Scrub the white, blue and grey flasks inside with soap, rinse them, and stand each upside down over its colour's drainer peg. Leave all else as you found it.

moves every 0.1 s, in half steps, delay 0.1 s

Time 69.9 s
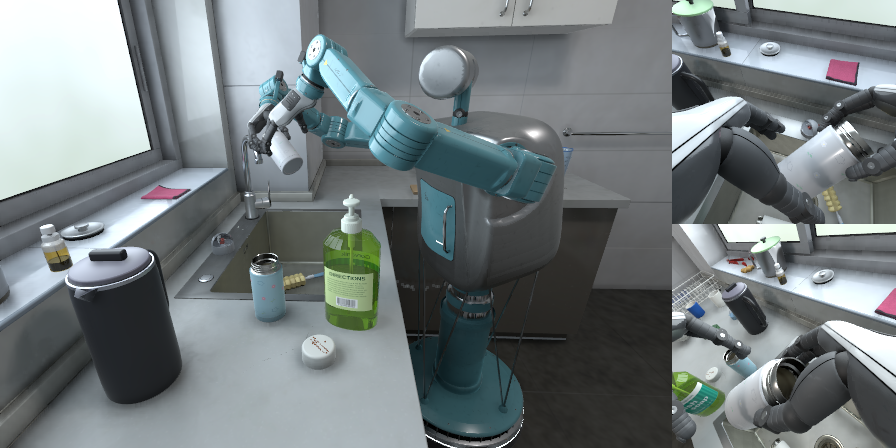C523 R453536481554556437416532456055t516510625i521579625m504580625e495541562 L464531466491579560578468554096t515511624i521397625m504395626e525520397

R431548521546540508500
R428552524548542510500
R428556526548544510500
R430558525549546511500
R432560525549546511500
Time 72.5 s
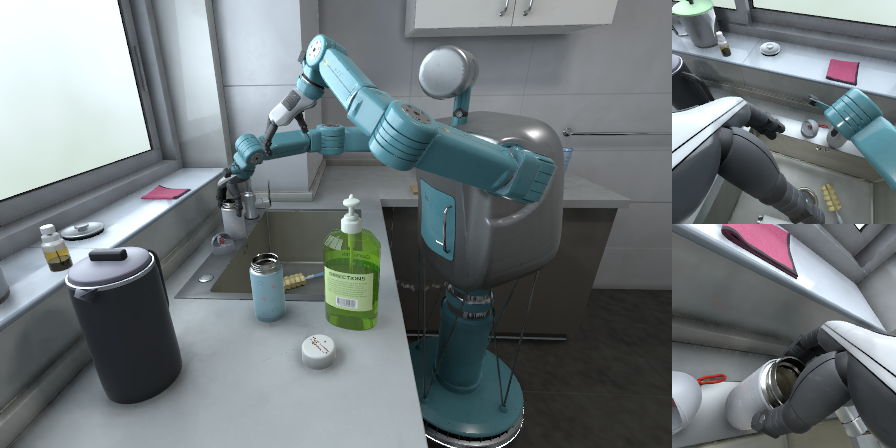C523 R412590498498600496422501563061t516507624i521582625m504583625e491542530 L464531466491579560578468554096t515511624i521397625m504395626e525520397

Rt499490500i500513500m500512500
Rt499494500i500508500m500508500
Rt499498500
Rt500501500
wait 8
R500496500
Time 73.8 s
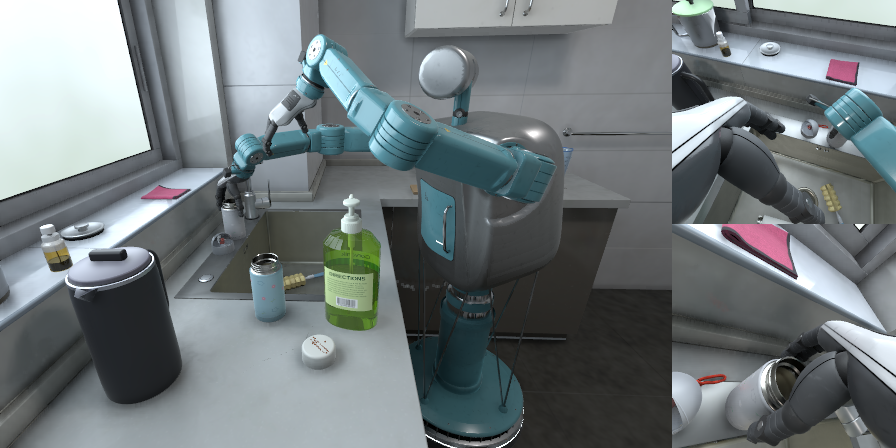C523 R412590498498600496422501563083t515498624i522595625m504596626e491542530 L464531466491579560578468554096t515511624i521397625m504395626e525520397

R500478500
R501456502
R502434501
R502424501
R502430501
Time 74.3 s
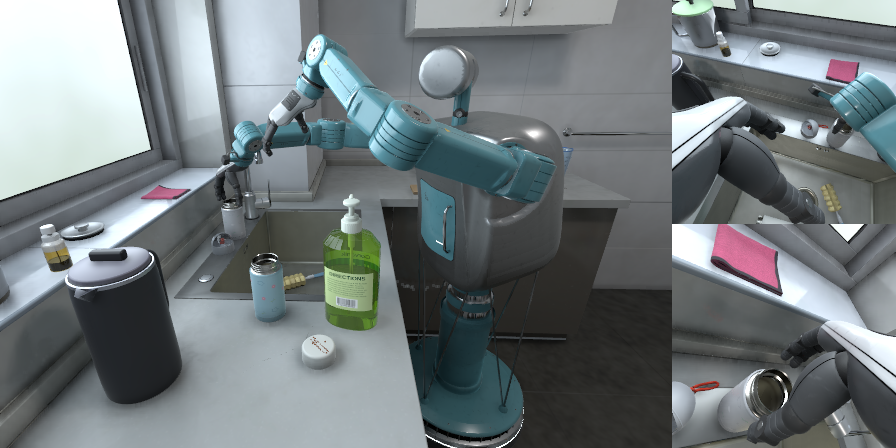C523 R412580498498600496422501563083t515497624i522595625m504596626e491538530 L464531466491579560578468554096t515511624i521397625m504395626e525520397

R501446502
R501470502
hold
hold
hold
R520488490t500503500i500498500 L518482503505506496500
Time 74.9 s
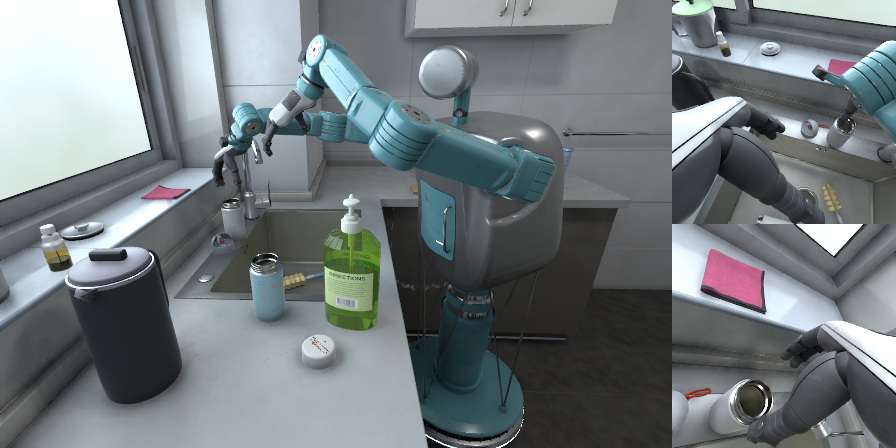C523 R413570499498600496422501563083t515497624i522595625m504596626e492532528 L464531466491579560578468554096t515511624i521397625m504395626e525520397

R542480480t500507501i499496501m500498500 L537460506514514490500
R567494481502504499500t500502500i500499500m500499499 L557438511523524485500
R584522489503510497500t500499500i500501500m500499500 L570424514528530480500
R583562506503514495500 L579416516531534477500
R574594519501516496500 L584410518533536476500e520464490
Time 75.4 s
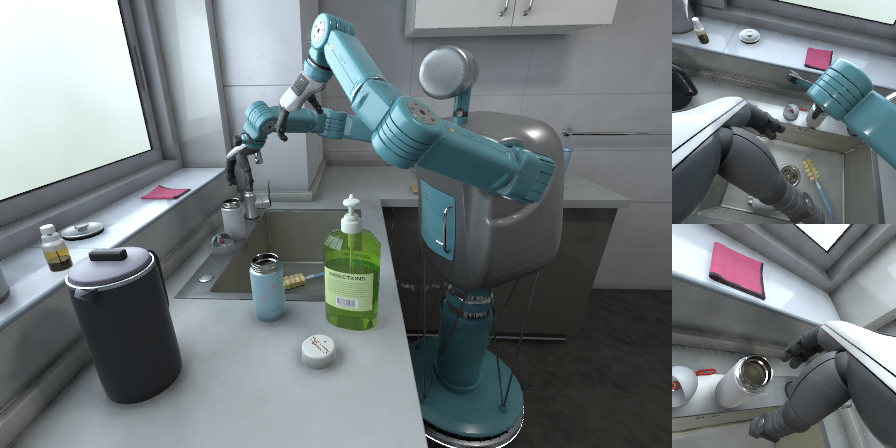C523 R423569495497600497423500564077t515502625i521593626m504594625e492531537 L474521468505571570580456540096t515510624i521397625m504395626e526518395

R561614527501516496500 L586410520533536476500e517466495
R554620529501516498500e498566538 L586408520533536476500e515468500
R547624528499514498500 L582414521533536476500e508480508
R545626527500514500500 L576420519531532477500e502486514
R543622528500512500500 L562436516524526483500
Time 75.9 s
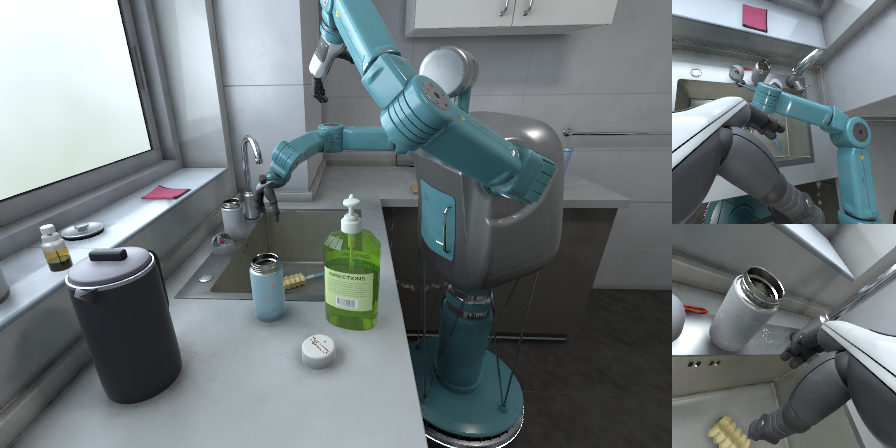C523 R441598502499600499434500575080t515500625i521594626m504595626e491546549 L500494474545541579573432493096t515510624i521398625m504395626e530511395

R541624528499512502500 L544454511517520487500
R541624530497512503500 L522476506
R540622531497512503500 L505492503503504497500
R539616529499510502500 L500500500
R536608525499510502500
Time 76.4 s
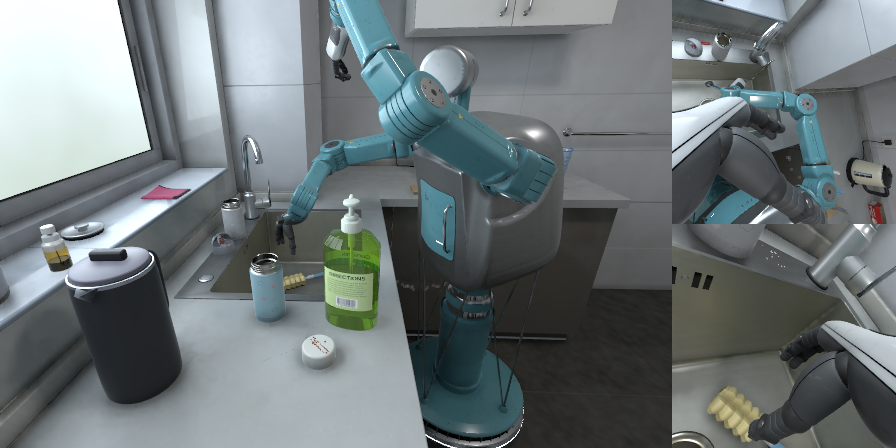C523 R452631509496600497443500582080t515500625i521594626m504595626e494562555 L511483476560525576564427474096t515510624i521398625m504395626e529509398

R529586521497508503500
R521560515499506502500
R511530509
hold
R500500500
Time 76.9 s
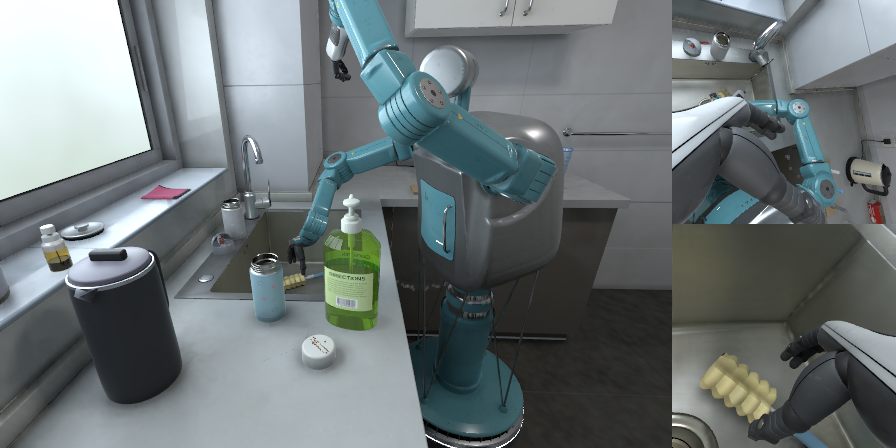C523 R459651514494600497448500585080t515500625i521594626m504595626e498572555 L511483476560525576564427474096t515510624i521397625m504395626e529510398

hold
R500504500t500502500i500498500m500498500
R498522499499500502500t500504500i500496500m500495500
R495540497499502502500t500504500i500496500
R495548497t500504500i500496500m500495500
R497550497t500504500i500496500m500495500
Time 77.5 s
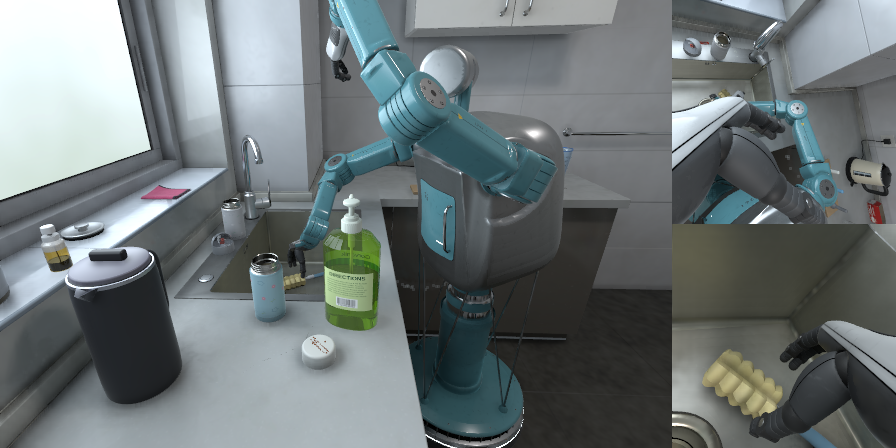C523 R459655514493600496448500586073t515503625i521591626m504591626e499574554 L511484476560525576564427474096t515510624i521398625m504395626e529510398

R497546497t500504500i500496500m500495500
R498540499t500504500i500496500m500495500
R498524499t500504500i500496500m500495500
R500508500t500504500i500496500m500495500
Rt500504500i500496500m500495500
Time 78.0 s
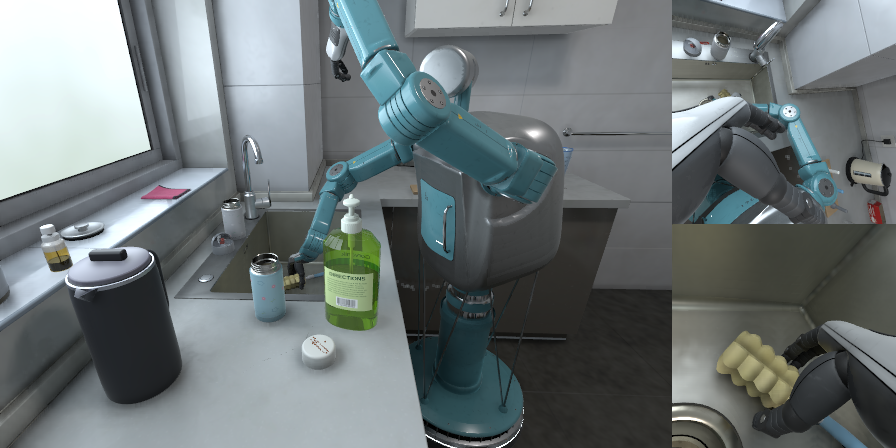C523 R458666513493600496449500586061t515508625i521585626m504583626e500580549 L511484476560525576564427474096t515510624i521397625m504395626e529510398

Rt500504500i500495500m500495500
Rt500504500i500495500m500494500
Rt500504500i500495500m500494500
Rt500504500i500495500m500494500
Rt500504500i500495500m500494500
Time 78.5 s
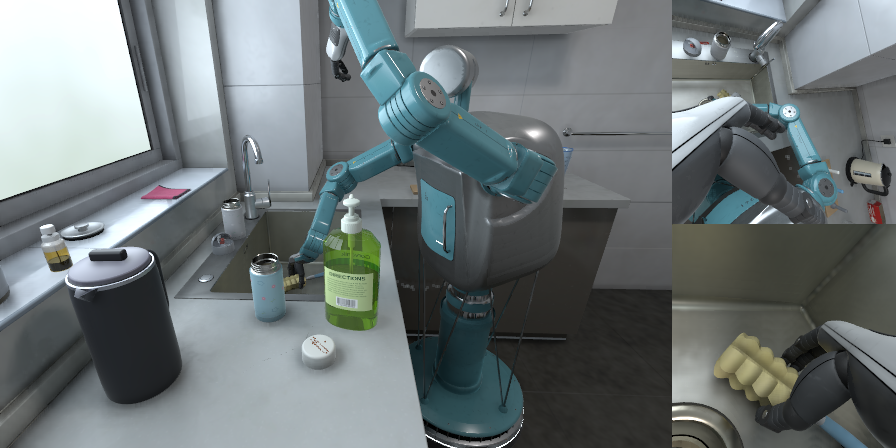C523 R458666513493600496449500586047t515514625i521578626m504575626e500580549 L511484476560525576564427474096t515510624i521398625m504395626e529510398

Rt500504500i500494500m500494500
Rt500505500i500494500m500494500
Rt500505500i500494500m500494500
Rt500506500i500494500m500493499
Rt500506500i500493500m500493499
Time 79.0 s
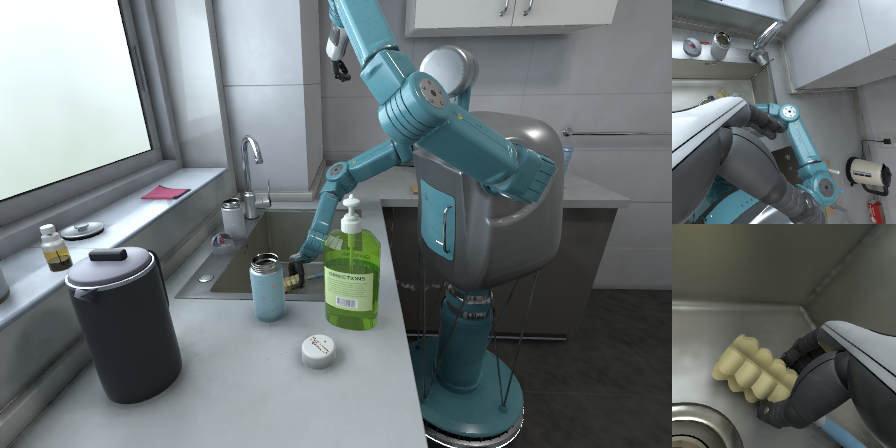C523 R458666513493600496449500586037t515517625i521570626m504568626e500580549 L511484476560525576564427474096t515510624i521397625m504395626e529510398

Rt500507500i500493500m500493499
Rt500502499i500492499m500493499
Rt500502499i500491499m500493499
Ri500492499m500493499
Ri500493500m500493499
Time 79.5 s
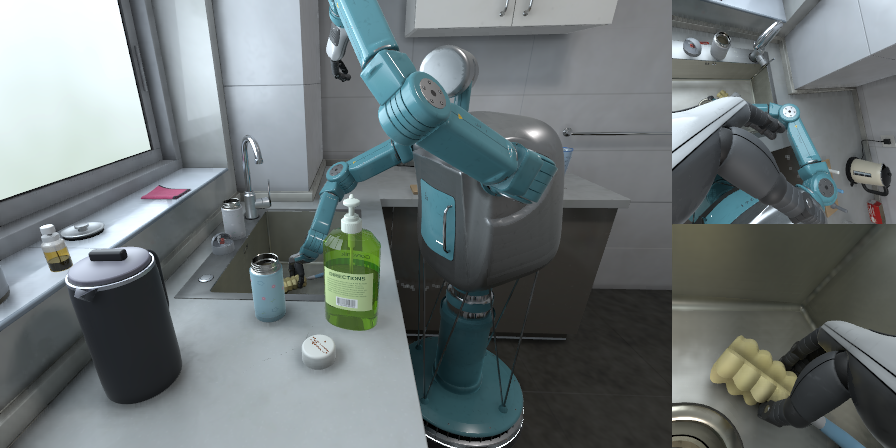C523 R458666513493600496449500586029t515517625i521562626m504561626e500580549 L511484476560525576564427474096t515510624i521397625m504395626e529510398

Rt500504500i500492499m500493499
Rt500504500i500491499m500492499
Ri500491499m500492499
Rm501492498
Rt500507499i499495498
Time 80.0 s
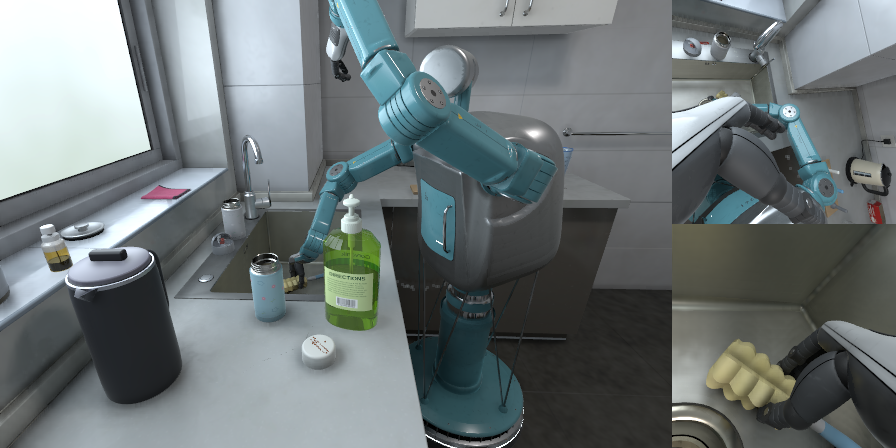C523 R458666513493600496449500586025t515515625i522555627m503555627e500580549 L511484476560525576564427474096t515510624i521397625m504395626e529510398

Rt501516498i498490497m501494497
Rt502526495i498485494m500492495
Rt503531493i498481492m500490494
Rt502529493i498482492m501489495
hold
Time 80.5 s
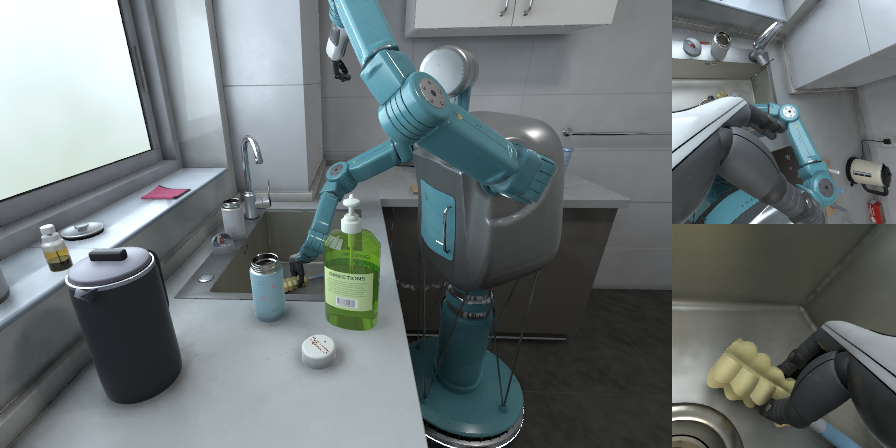C523 R458666513493600496449500586013t515522624i521549625m504551625e500580549 L511484476560525576564427474096t515510624i521398625m504395626e529510398

Ri498484493
Rt502526493i498483492m500489495
Rm499488495
Rt503527492
hold
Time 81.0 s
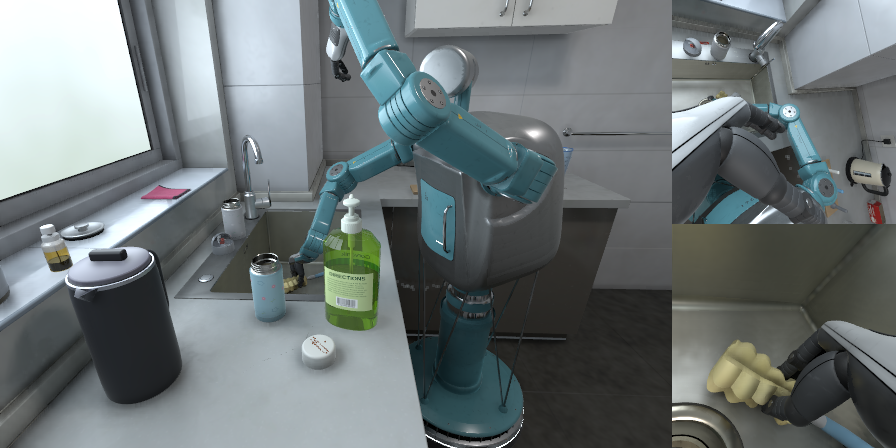C523 R458666513493600496449500586010t514524624i521547625m505549626e500580549 L511484476560525576564427474096t515510624i521398625m504395626e529510398

Rt503528492
Lt501499500i500497499
Rt503528492 Lt524484502i501491496m500495499
Lt552456493i503475487m500485497
Lt557428474i505467479m500469490
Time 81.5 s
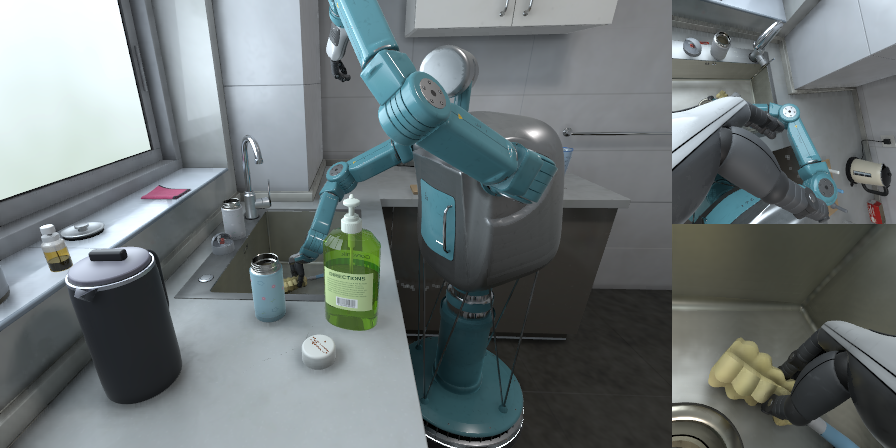C523 R458666513493600496449500586009t515524625i521548625m502548626e500580549 L511484476560525576564427474095t529503625i521393624m504392625e529510398

Lt529413456i505470477m501461481
Lt492425456m501473485
Lt479454471m501486489
Lt486484490i500495495m500494494
Lt494497500i499507504m500501501
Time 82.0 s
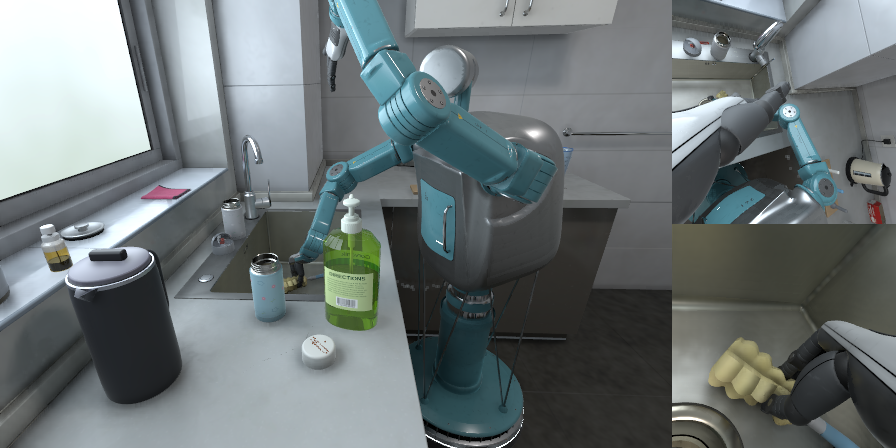C523 R458666513493600496449500586009t515524625i521548625m502548626e500580549 L511484476560525576564427474028t562399575i526362603m505351606e529510398

Lt501502503i498531511m500523513
Lt503504504i497551506m500550513
Li498544498m500555504
Lt501503502i499527491m500540493
Lt502503501
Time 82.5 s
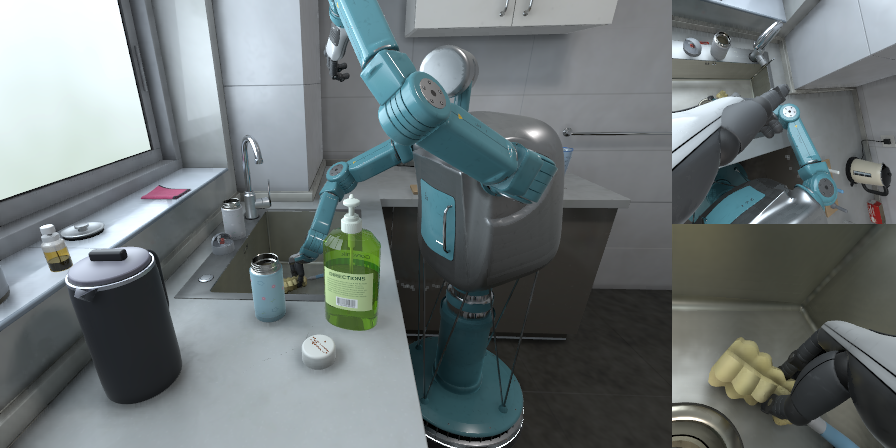C523 R458666513493600496449500586009t515524625i521548625m502548626e500580549 L511484476560525576564427474000t563402579i523413609m505404617e529510398

Lt502502501m500507496
hold
R500492500
R500470500 L499504502499500504500
R498444499498500501500 L497508505498502507500
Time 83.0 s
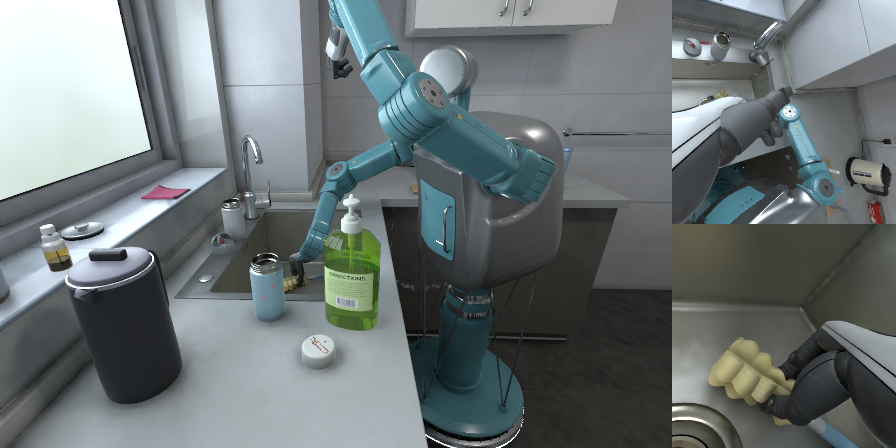C523 R458665513493600496448500586009t515524625i521548625m502548626e500580549 L511484476560525576564428474000t565405580i523420605m505416611e529510398

R493422496490500501500 L497510505496504509500
R487410489476500504500 L495512505494504510500
R483408478457502508500 L496514507495506512500
R488412470441502510500 L496516509494508514500e506490500
R491416467434504510500 L494520510493508519500e509488495
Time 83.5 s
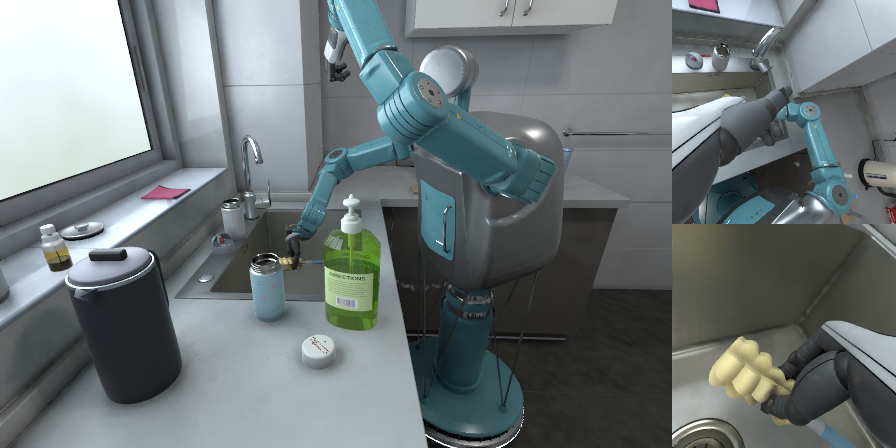C523 R455643509488596473449517584009t515524625i521548625m502548626e499570561 L510487478560534572569433473000t565405580i523420605m505416611e529510399

R495420466432506510500 L494520510493508519500
R496424464432506508500 L492522510493508521500
R498428463434504508500 L491524513491510521500
R498430463434504508500 L491526513491510521500
R498432463433504506500 L491526513491510521500
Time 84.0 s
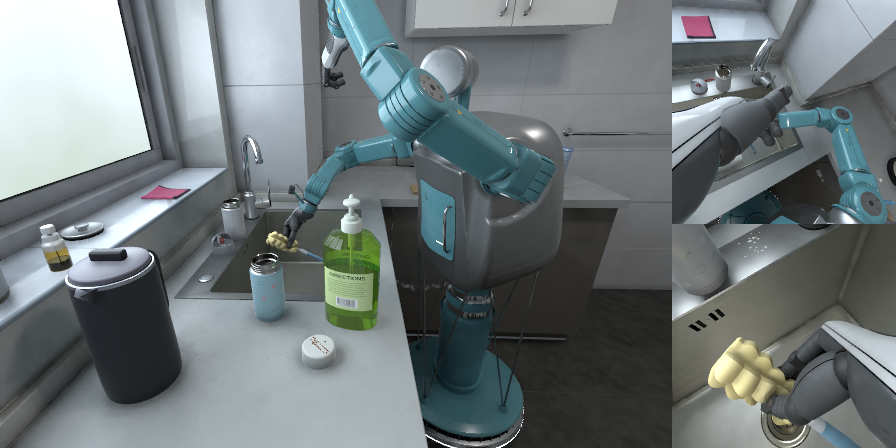C523 R453621497479562424449559562009t515524625i521548625m502548626e507565580 L508494480558550564578445472000t565405580i523420605m505416611e529508400

R498432463433502504500 L491524513491510521500
R496432464433502504500 L493524512491510521500
R496430464432500502500 L493524512489510522500
R498430463432496500500 L491524513489510522500
R501430465431494498500 L489524513491512521500
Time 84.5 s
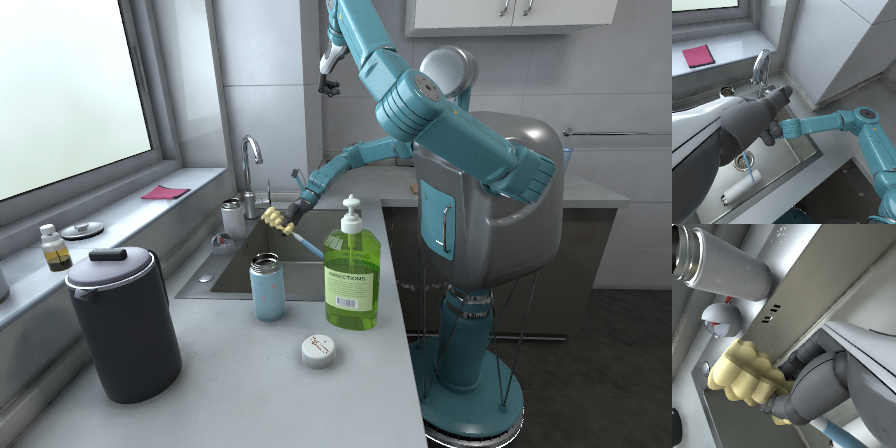C523 R453600487476506403447583518009t515524625i521548625m502548626e515567588 L505501483553566554585458468000t565405580i523420605m505416611e528509402

R503432464433492498500 L489526513491512519500
R509432464434488495500 L489524513489512520500
R513430465434484493500e481492484 L491524513489512522500
R516430469435482491500e473488478 L491524513491512521500
R520432468437476490500e469494471 L489524513491510519500
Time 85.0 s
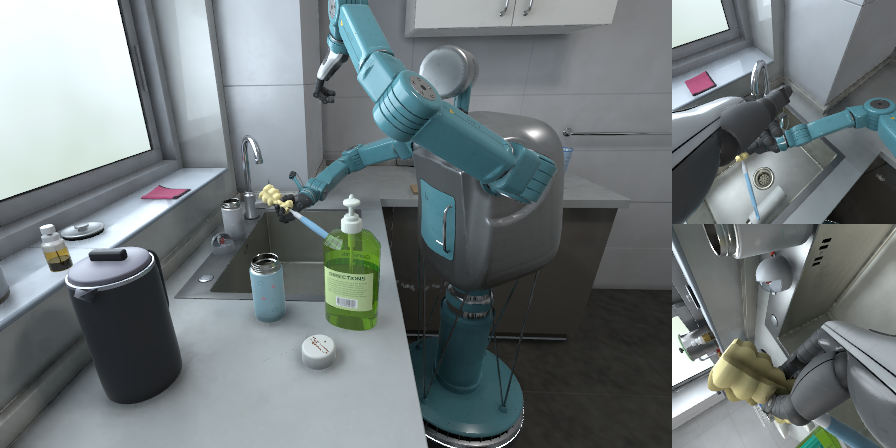C523 R455580478484450415452579462007t514525624i521548625m502548626e515570586 L502508486544580542588472462000t565405580i523420605m505416611e527509405

R517432472440474492500e469500463 L488524516491512519500
R518432474442468491500 L490522517489512520500
R516434477442464491500 L490524515489512520500
R515434477443462491500 L489524513488512518500
R515434479446460492500 L487524514488514518500
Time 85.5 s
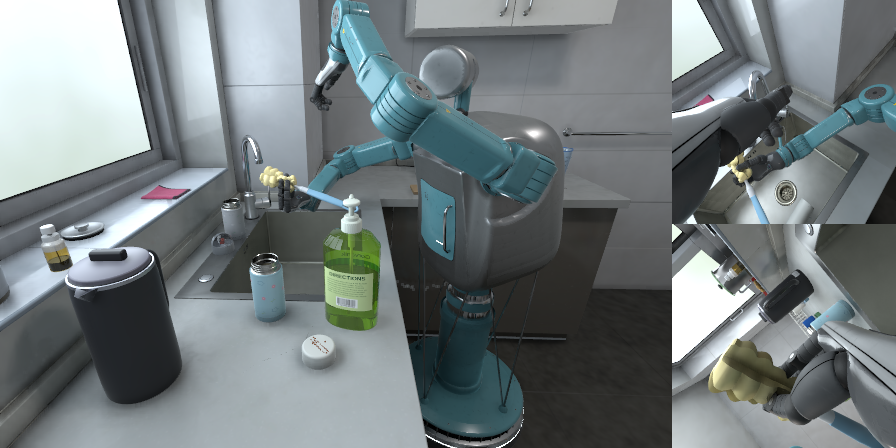C523 R460560472497413451477548416006t514526624i521548625m502547626e506570576 L499515490533590529587483454000t565405580i523420605m505416611e526510409

R516432481448460493500 L488522516489514520500
R516432483448458493500 L488522518490514517500
R514432484448458493500 L488522518490512515500e500498515
R514432484448456493500 L488522516490512515500e502492514
R515432486448456493500 L490518515490512515500e505488511
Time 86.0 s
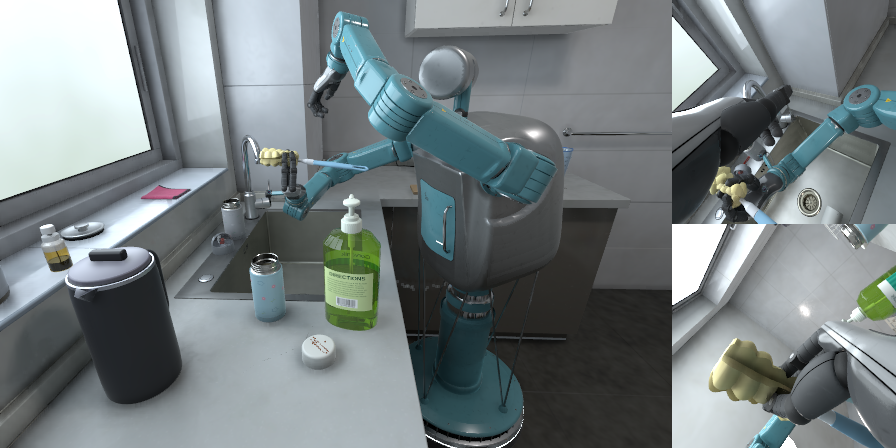C523 R464542469501400496515504401006t514526624i521548625m502547626e499573558 L495521494521596516583491445000t565405580i523420605m505416611e526510413

R517432485450456493500 L491516513491510513500e507486509
R515434488451456495500 L493514512493508512500e505488509
R515438488453458494500 L492512510494508510500e502494508
R513444488457464495500 L494510508494506508500e506488507
R512456492466472497500 L496508507496504507500e507488502
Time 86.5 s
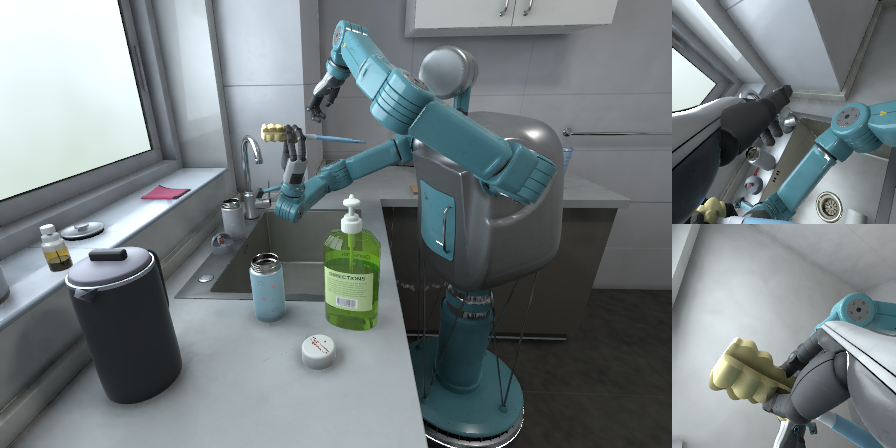C523 R467526467490407535548465420006t514526624i521548625m502547626e496573534 L493525496512599508579495439000t565405580i523420605m505416611e527507415

R507470496477480498500 L495506505497504505500e505492503
R501486498
R499496498498498499500
hold
hold
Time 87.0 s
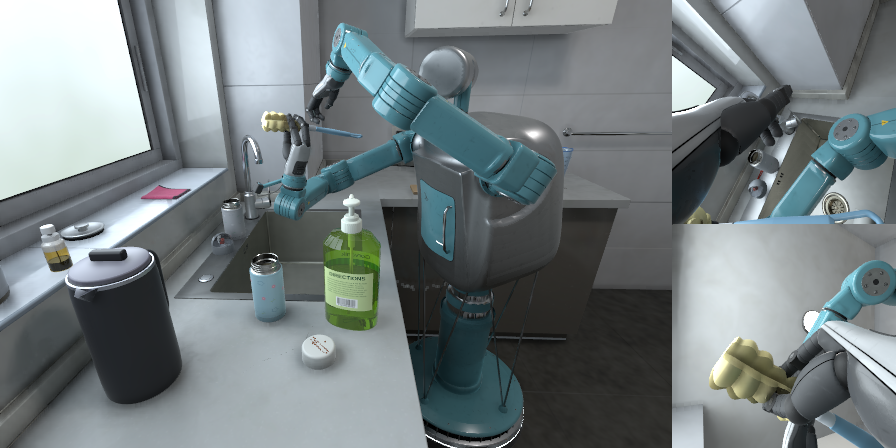C523 R468520467483415549559451436006t514526624i521548625m502547626e496572524 L491526498509599505577496437000t565405580i523420605m505416611e528506416

hold
R502496499503492497500 L512520492499504502500
R501492498507486494500 L524538483497506503500
L532550474497506503500
R499498498501496498500 L536554472497506503500
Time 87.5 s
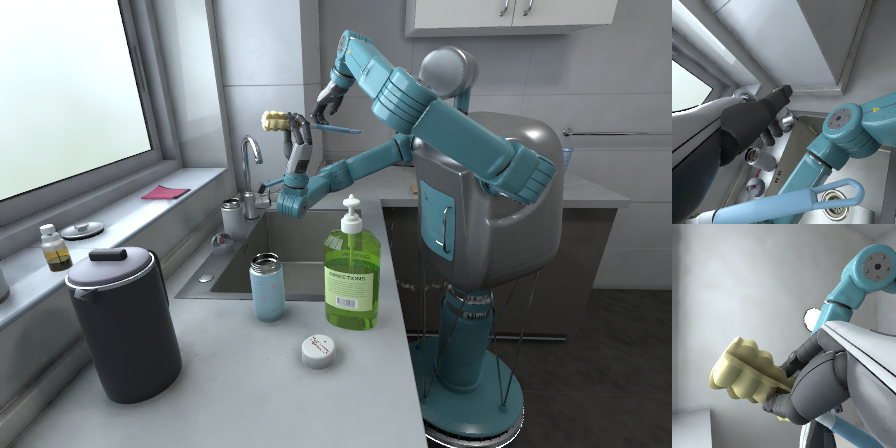C523 R468519466478414546561451438006t514526624i521548625m502547626e496572526 L495531495507600503576497435000t565405580i523420605m505416611e527507412

L532550474496506501500
L526540480498504501500
L520534484
L519530485
L512518491
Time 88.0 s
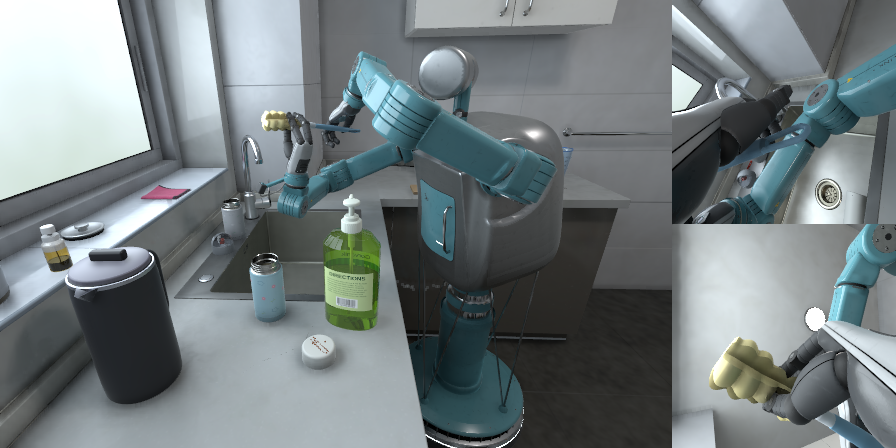C523 R468519466477414545561451438006t514526624i521548625m502547626e496572526 L502543489506600502573497432000t565405580i523420605m505416611e527512402

hold
L500500500
hold
Li500508497m500509496
Li499513493m500515492
Li499513493m500514492
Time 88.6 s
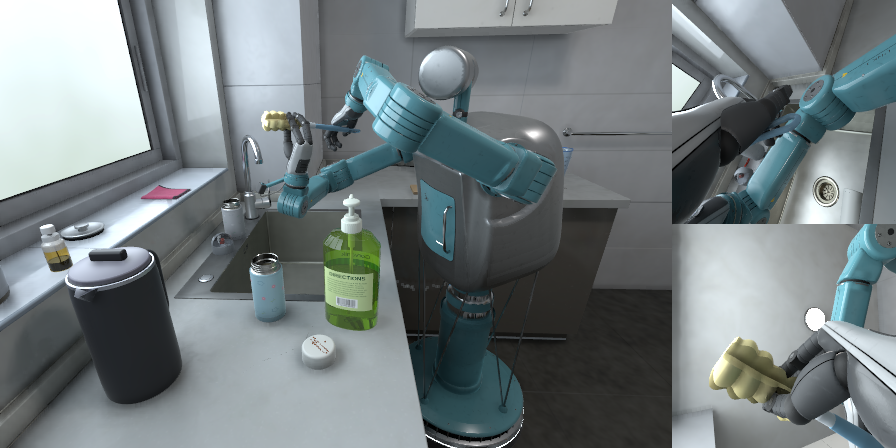C523 R468519466477414545561451438006t514526624i521548625m502547626e496572526 L503544488506600501573496432000t565405580i523421604m505418610e527513400

Li500511491m500512491
Li500509491m500511490
Li500508490m500509489
Li500507490m500508489
Li500506490m500506489
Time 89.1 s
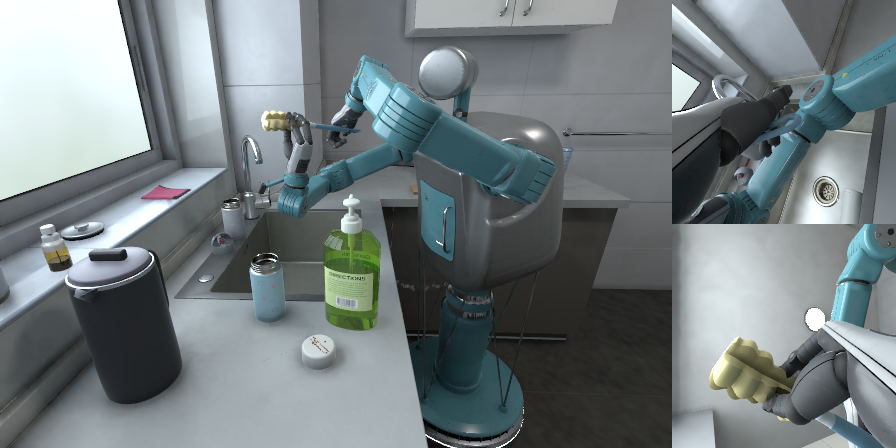C523 R468519466477414545561451438006t514526624i521548625m502547626e496572526 L503544488506600501573496432000t565405580i522440590m505439594e527513400

Li500506490m501507488
Li500506489m500507488
Li500506489m500506488
Li500500499m500500499
Lt499499500i500500499m500500499
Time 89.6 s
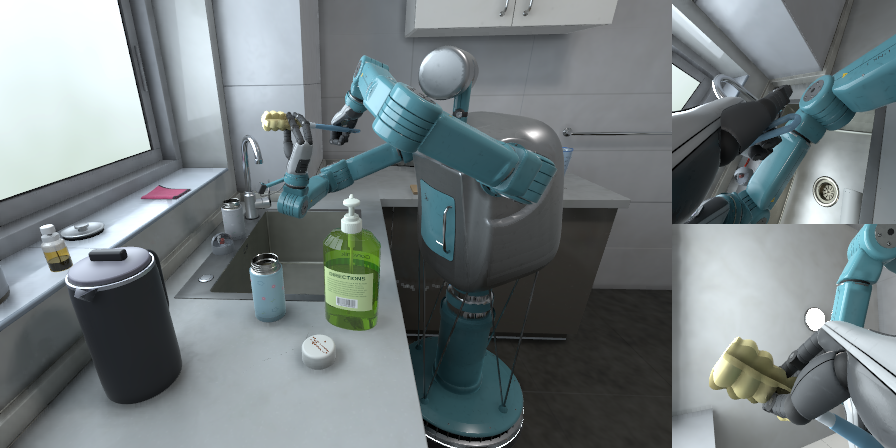C523 R468519466477414545561451438006t514526624i521548625m502547626e496572526 L503544488506600501573496432000t565405580i523450573m505450576e527513400

Lt497499499i500500499m500500498
Li500500497m500500497
Lt498499499i500500496m500500496
Lt495498499i500500496m500500496
Lt494497499i500500496m500500496
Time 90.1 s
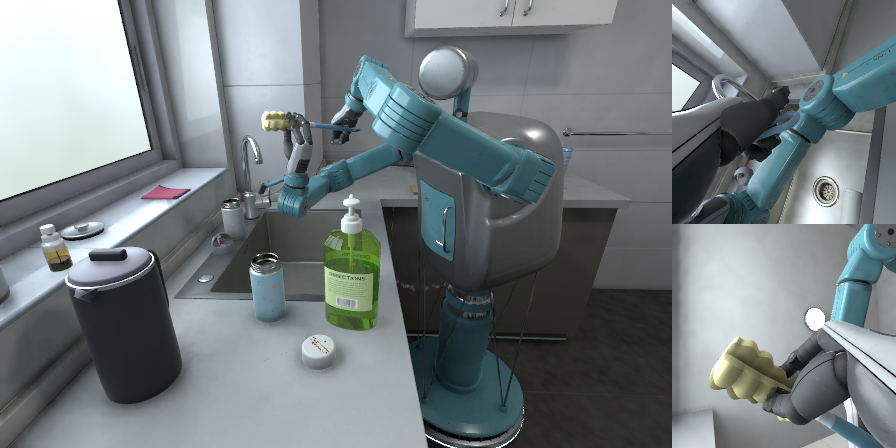C523 R468519466477414545561451438006t514526624i521548625m502547626e496572526 L503544488506600501573496432000t562403579i522450570m505449572e527513400

Li500500496m500500495
Li500500496m500500496
Lt501501500i500500496m500500496
Lt505502501i501500496m500499496
Lt507503501m500499496
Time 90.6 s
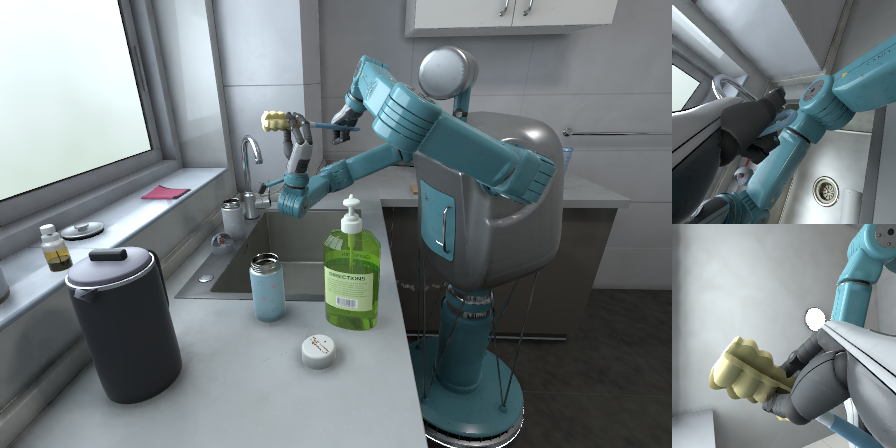C523 R468519466477414545561451438006t514526624i521548625m502547626e496572526 L503544488506600501573496432000t557401578i522450566m505449566e527513400

Lt506503501i500500496m500499496
Lm500499495
Lt502501501i500499495
Li500499495m500499495
Lm500499495
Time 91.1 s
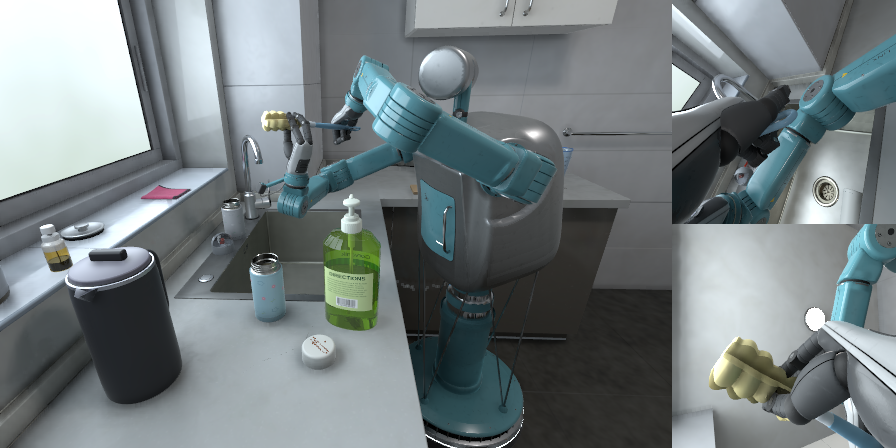C523 R468519466477414545561451438006t514526624i521548625m502547626e496572526 L503544488506600501573496432000t563404579i523451564m505451562e527513400

hold
Li501499495m500499495
hold
hold
Li500500496
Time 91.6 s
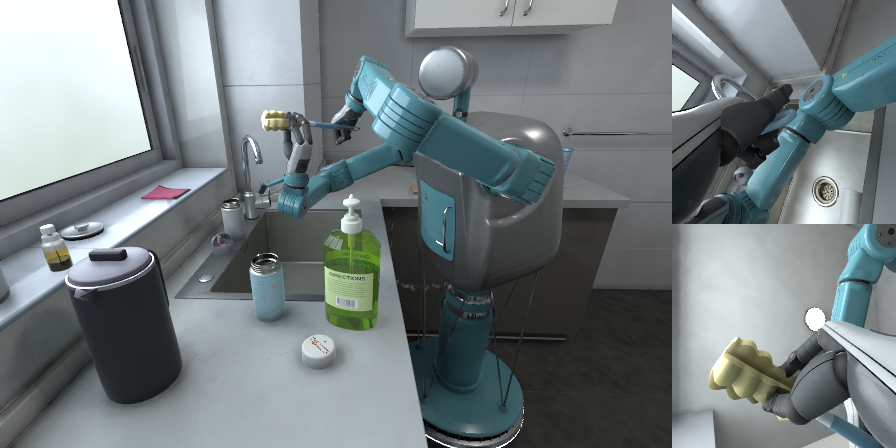C523 R468519466477414545561451438006t514526624i521548625m502547626e496572526 L503544488507600502573496432000t565404579i523452563m505452560e527513400

Lm500499496
hold
hold
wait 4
Rt503522494i499489495m502496497
Rt501505499i501509502m501512501
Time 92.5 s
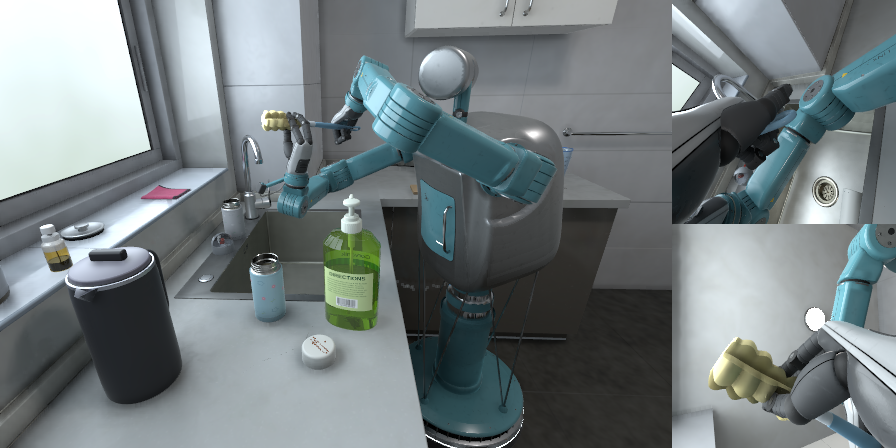C523 R468519466477414545561451438006t514526624i521548625m502547626e496572526 L503544488507600502573496432000t565404579i523452563m505453559e527513400

Rt501485500i501533502m500534501
Rt500478500i500536500m501534500
Rt500478499i498530496m502526497 Li500500498m500499499
Rt500484499i499516497m502516497 Li500499496m500499497
Rt500495500i499505499m501507499
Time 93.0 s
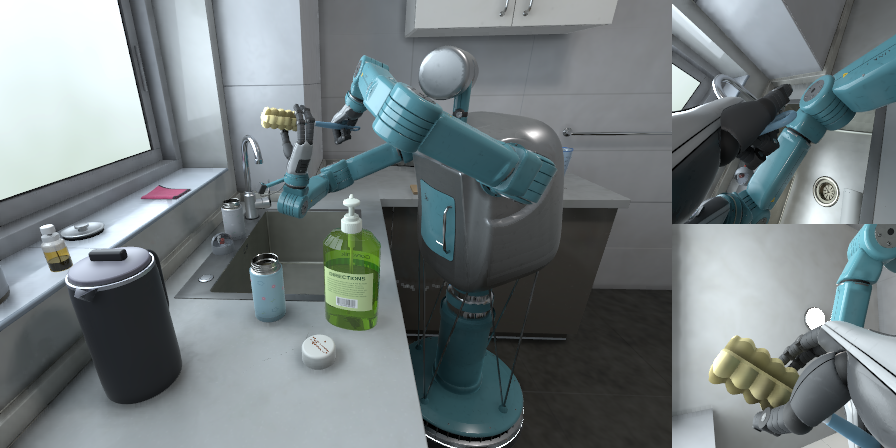C523 R468519466477414545561451438066t515505624i521588625m504585626e496572526 L503544488506600501573496432000t565404579i523453563m505453560e527513400

Rt500501500
hold
hold
Rt500501500
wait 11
R503508497
R508522490
R509536481
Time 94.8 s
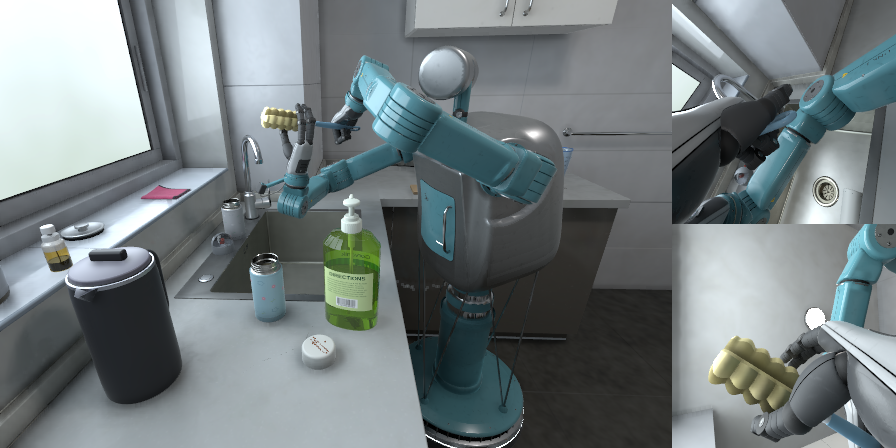C523 R469519466477414545561451438071t515504624i521590625m505590625e496572526 L503544488506600501573496432000t565404579i522453563m505453559e527513400

R512546474
R513548473
R511542480
R507526488
hold
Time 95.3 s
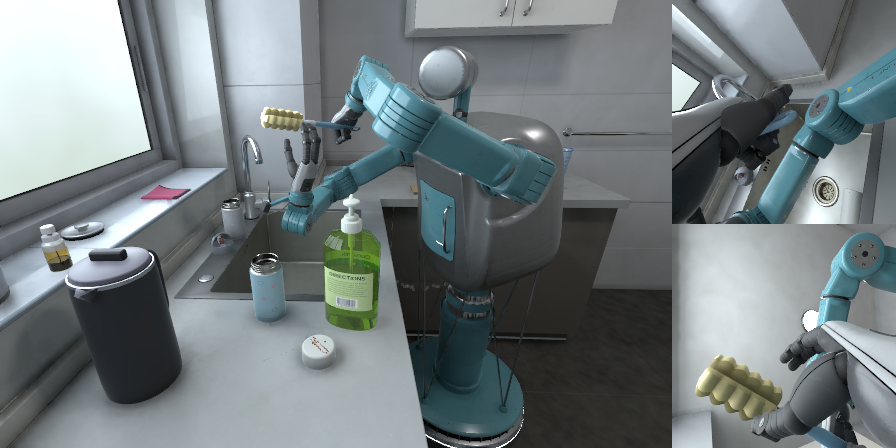C523 R471529461477414545561451438071t515504624i521590625m505590625e499577520 L503544488506600501573496432000t565404579i522453563m505453559e527513400

R501502498
hold
hold
R503500489509494495500t500506500i500494500m500495500 L485484490506496492500
R508502477518488489500 L469466477515488486500e503504482
R513502463528482480500t500506500i500495500m500495500 L453452463524480475500e506510469
